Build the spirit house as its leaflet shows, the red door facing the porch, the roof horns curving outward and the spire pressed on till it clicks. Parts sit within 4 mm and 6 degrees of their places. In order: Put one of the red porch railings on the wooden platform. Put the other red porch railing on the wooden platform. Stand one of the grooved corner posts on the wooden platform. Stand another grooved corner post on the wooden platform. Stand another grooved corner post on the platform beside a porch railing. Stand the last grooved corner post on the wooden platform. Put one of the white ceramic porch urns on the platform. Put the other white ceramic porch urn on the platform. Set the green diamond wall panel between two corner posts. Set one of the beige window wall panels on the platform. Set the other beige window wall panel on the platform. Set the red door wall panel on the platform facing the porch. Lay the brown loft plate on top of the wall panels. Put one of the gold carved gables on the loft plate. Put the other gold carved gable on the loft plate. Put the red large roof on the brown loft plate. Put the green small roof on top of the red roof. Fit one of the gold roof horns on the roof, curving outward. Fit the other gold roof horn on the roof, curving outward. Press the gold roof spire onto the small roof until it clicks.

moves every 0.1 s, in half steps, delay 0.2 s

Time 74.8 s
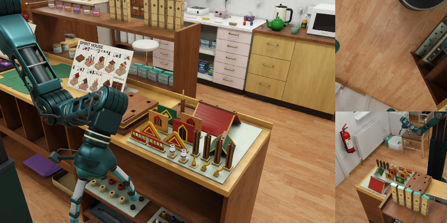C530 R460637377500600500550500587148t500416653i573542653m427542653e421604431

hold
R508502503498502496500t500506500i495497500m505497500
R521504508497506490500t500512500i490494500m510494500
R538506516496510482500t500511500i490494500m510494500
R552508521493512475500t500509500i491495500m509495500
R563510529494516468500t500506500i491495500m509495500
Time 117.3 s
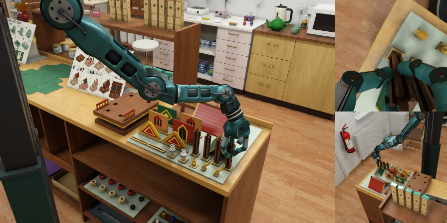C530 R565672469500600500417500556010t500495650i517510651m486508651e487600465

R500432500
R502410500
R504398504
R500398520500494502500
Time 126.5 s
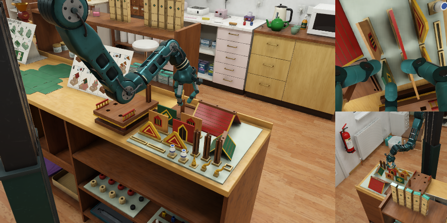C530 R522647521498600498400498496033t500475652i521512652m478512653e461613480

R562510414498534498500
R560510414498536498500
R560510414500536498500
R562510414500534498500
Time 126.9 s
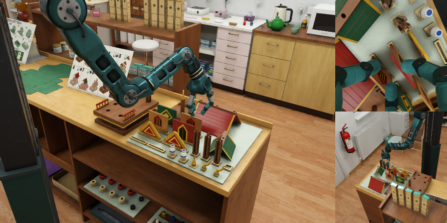C530 R535649502498600499402498522033t500475652i521512652m478512653e467613475

R560510414500534498500
R552508426500530498500
R542506440498524498500
R532504456498518498500
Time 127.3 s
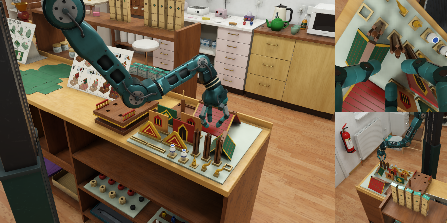C530 R548651484498600500412499547033t500475652i521512652m478512653e474609469

R520504470500512498500
R510500486500506498500
R502500496
hold
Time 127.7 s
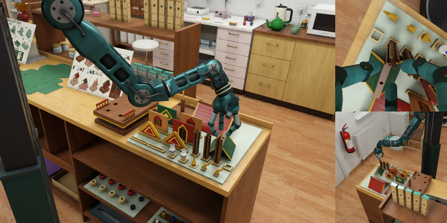C530 R554652475499600500418499557033t500475652i521512652m478512653e478607467

hold
R500518502t500499500i501501500m499500499
R502536504
R502556504500500498500m499500500
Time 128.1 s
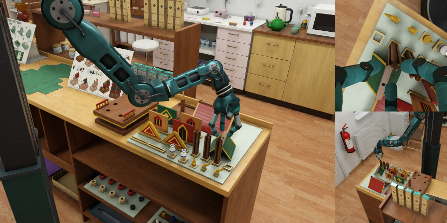C530 R555654475500600499418500557033t500475652i521512652m479512653e478607468

R500570502
R498568500
R500552500
R500534500
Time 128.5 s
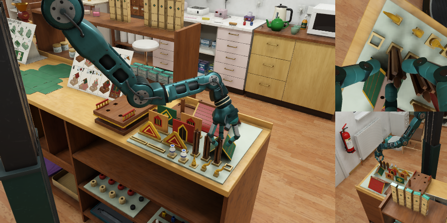C530 R555667475500600499418500557035t500474652i522513652m478513653e477608467

R500522500
R500510500
hold
hold
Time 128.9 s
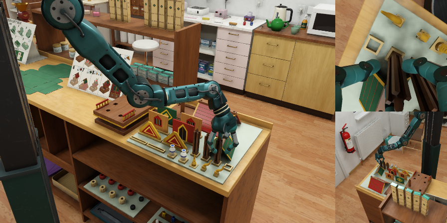C530 R555673475500600499418500557035t500474652i522513652m478513653e477608467

R500500500t500504500i496498500m505497500
hold
Rt500504500i496498500m505497500
Rt500504500i496498500m505497500
Rt500504500i496498500m505497500
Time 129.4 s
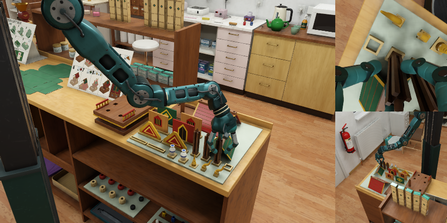C530 R555673475500600499418501557028t500477652i520511652m482511653e477608467

Rt500504500i496498500m505497500
Rt500504500i500500499m500500499
Rt500504500i500500499m500500499
Rt500504500
